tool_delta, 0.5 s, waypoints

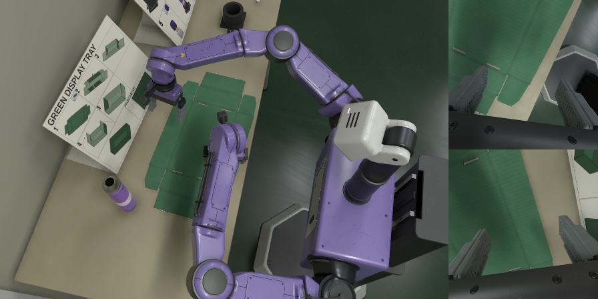R -214 1100 640, -8 98 -18, -91 1 42, 94. L -27 1084 469, -6 98 19, 100 7 -4, 94. Base. Camera 1225, -2 91 42, 100 3 0

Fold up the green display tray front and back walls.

R492496576509477477500 L575528604499481521500 B500500500
